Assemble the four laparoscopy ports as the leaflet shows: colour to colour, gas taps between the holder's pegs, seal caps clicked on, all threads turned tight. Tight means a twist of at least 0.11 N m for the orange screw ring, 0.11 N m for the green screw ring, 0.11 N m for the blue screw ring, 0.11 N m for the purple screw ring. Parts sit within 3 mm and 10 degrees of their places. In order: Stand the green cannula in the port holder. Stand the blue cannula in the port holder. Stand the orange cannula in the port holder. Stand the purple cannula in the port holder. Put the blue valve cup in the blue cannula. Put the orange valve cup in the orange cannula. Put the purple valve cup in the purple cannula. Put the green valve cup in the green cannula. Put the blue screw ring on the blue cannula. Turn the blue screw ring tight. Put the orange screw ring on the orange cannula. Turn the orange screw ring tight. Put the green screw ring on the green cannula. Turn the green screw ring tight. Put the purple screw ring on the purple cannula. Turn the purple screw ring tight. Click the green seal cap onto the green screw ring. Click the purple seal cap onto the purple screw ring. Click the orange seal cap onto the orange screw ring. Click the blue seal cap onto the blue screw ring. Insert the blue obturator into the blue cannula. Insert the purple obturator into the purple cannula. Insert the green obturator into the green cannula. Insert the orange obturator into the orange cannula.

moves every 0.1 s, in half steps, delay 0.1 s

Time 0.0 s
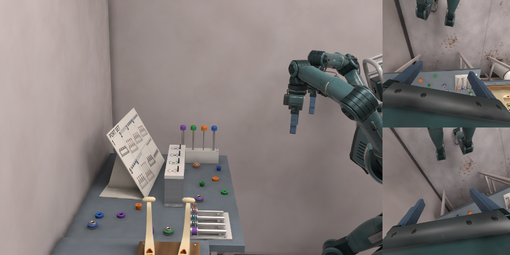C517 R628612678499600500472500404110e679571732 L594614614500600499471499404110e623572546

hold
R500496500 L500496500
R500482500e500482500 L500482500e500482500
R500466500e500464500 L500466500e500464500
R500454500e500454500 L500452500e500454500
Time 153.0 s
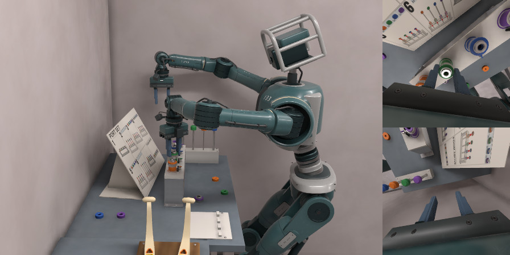C517 R465623739500600500400500500045e538581752 L483655646499600500586501551034e514592579

L501504498500618500500
L501504498500618500500
L501504496500618500500
L501504496500620500500
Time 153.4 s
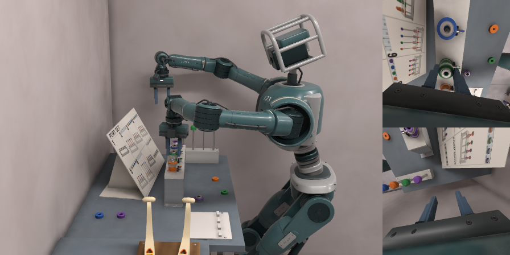C517 R465623739500600500400500500045e538581752 L484655646499600500595501468034e514594578

L501504498498618499500e500502500
L499504497498618499500
L499504497500620500500
L499504497499620502500
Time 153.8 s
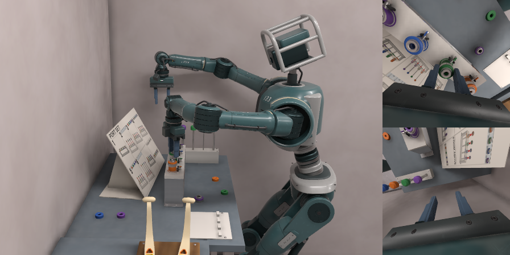C517 R465623739500600500400500500045e538581752 L484655646500600500537500407034e514595578

L499504497499618502500
L499504497499620502500e500502500
L498504499500618500500
L498504499500612500500
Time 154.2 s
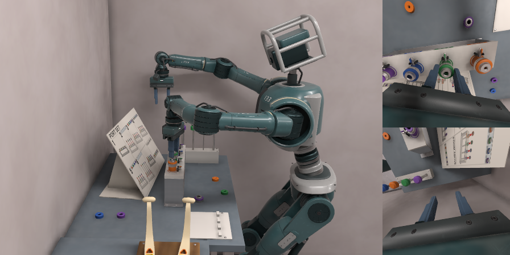C517 R465623739500600500400500500045e538581752 L484655646500600500453500412034e514596578

L498504499500570500500
L498504499500528500500
hold
hold
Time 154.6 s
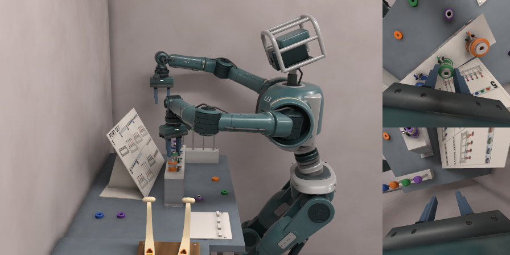C517 R465622739500600500400500500045e538581752 L483655646501600500421500438034e514597578

L500500500
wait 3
L500500500500500500510
L500500500500500500509
hold
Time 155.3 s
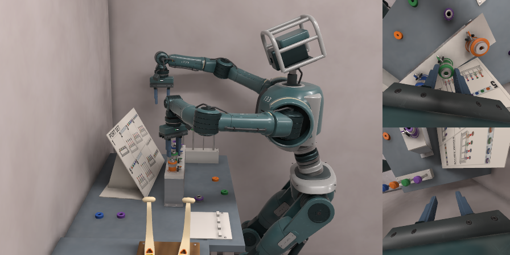C517 R465623739500600500400500500045e538581752 L483655646500600500421500438039e514597578

hold
L500500500500496500500
L500502500500460500500
L500504500500414500500
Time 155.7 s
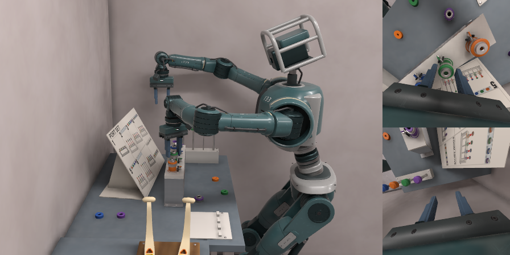C517 R465623739500600500400500500045e538581752 L483655646500600500424500435043e514597578

L500502500500386500500
L500500500500380500500
L500500500501380498500
L500500500501380498500e502488501
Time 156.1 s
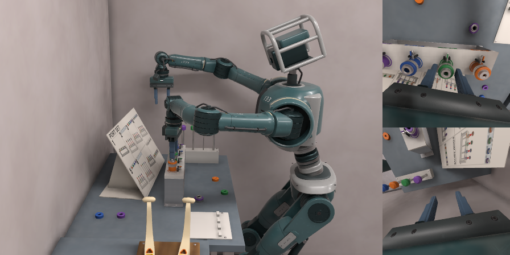C517 R465623739500600500400500500045e538581752 L483655646500600500495500400043e514597578

L500500500499380497500
L500500500498378499500
L500500500500378500500
L500500500500380500500
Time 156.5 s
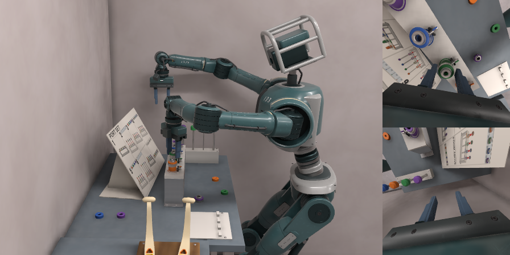C517 R465623739500600500400500500045e538581751 L483656646500600499574500433043e514595579

L500500500501378498500
L500500500501378498500
L501500498500378500500e502484501
L500500500500380500500
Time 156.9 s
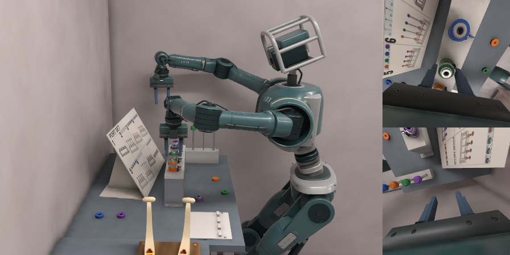C517 R465623739500600500400500500045e538581751 L483656646500600500599500516043e514594578

L500500500500378500500
L500500500501378498500
L500500500501380498500
L500500500499378497500
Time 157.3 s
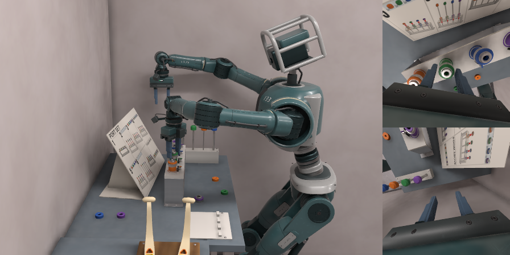C517 R465623739500600500400500500045e538581752 L483655646500600500550500587043e515592579

L500500500498380499500
L500500500498378499500e503482503
L500500500500378500500
L498500499500382500482
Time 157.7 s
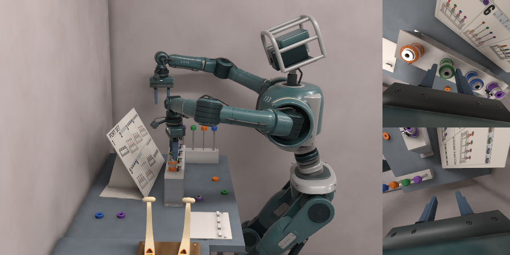C517 R465623739500600500400500500045e538581752 L483656646500600500464500593043e515590579

L500500500501420498500
L500500500500466500500
hold
L500500500500504500500
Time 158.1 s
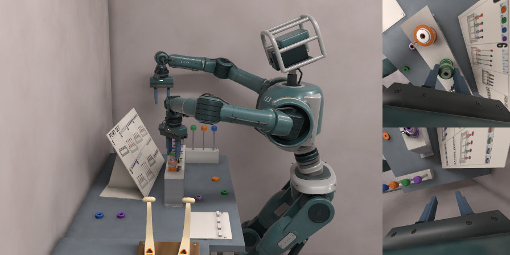C517 R465623739500600500400500500045e538581752 L483656646500600500425500566034e515588579

L500500500500542500500
L500500500500588500500
L500500500500614500500
L500500500500620500500
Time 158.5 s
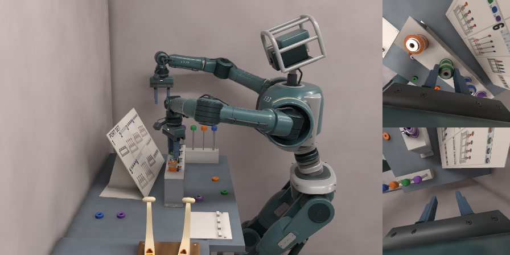C517 R465623739500600500400500500045e538581752 L483656646500600500459500591034e515589579

L501500498499622502500e499508497
L501500498502622501500
L500500500500622500500
L500500500500622500500e500502500
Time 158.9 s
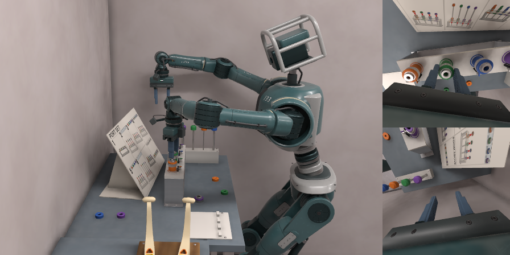C517 R465623739500600500400500500045e538581752 L483656646500600500545500589034e515592579

L500500500499622502500
L501500498499624502500
L501500498500624500500
L500500500500620500500
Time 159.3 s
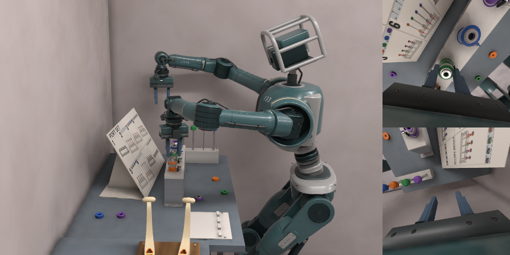C517 R465623739500600500400500500045e538581752 L483656646500600500598500520034e514593579

L500500500500622500500
L500500500500622500500e501502498
L501500498502622501500
L500500500501622503500
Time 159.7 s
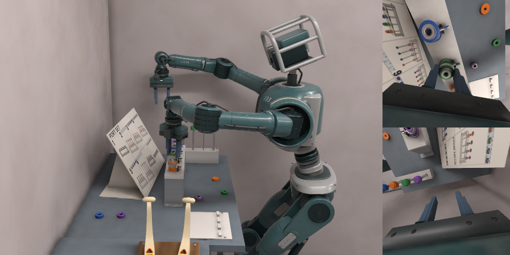C517 R465623739500600500400500500045e538581752 L483656646500600500577500436034e514595578

L500500500499622502500
L500500500499622502500
L500500500500624500500e500500500
L500500500500622500500
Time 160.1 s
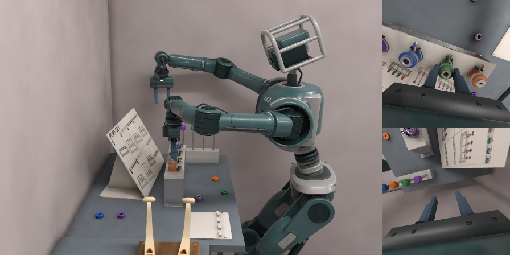C517 R465623739500600500400500500045e538581751 L483656646500600500498500400034e514597578

L500500500499622502500
L500500500499620502500
L500500500500582500500
L500500500500536500500
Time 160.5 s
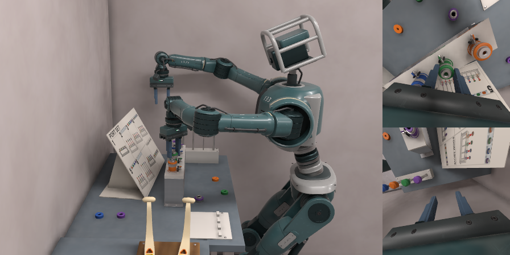C517 R465623739500600500400500500045e538581751 L483656646500600500423500436034e514598578

hold
hold
L500498500500498500510
L500498500500498500509
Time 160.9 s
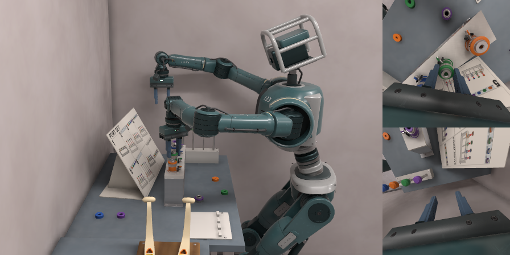C517 R465623739500600500400500500045e538581751 L483656646500600500418500442036e514598578

L500500500
hold
L500500500500498500500
L500500500500460500500
L500500500500412500500
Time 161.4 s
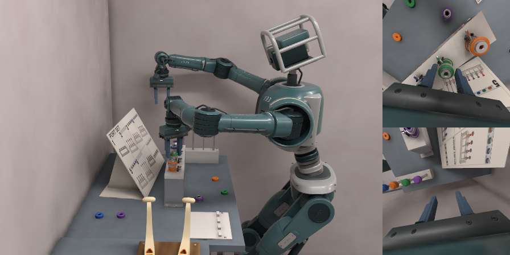C517 R465623739500600500400500500045e538581752 L483656646500600500419500441043e514598578

L500500500501386498500e500492500
L500500500501380498500
L500500500500376500500
L500502500500376500500
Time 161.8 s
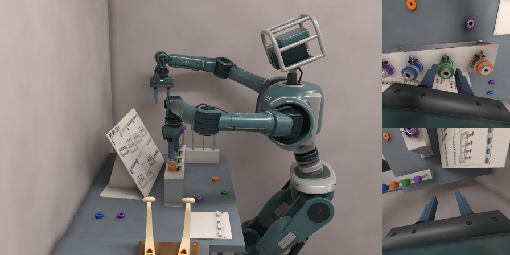C517 R465622739500600500400500500045e538581752 L483656646500600500480500402043e514597578

L500500500501378498500e502490501
L500500500501378498500
L500498500500380500500
L500498500500378500500
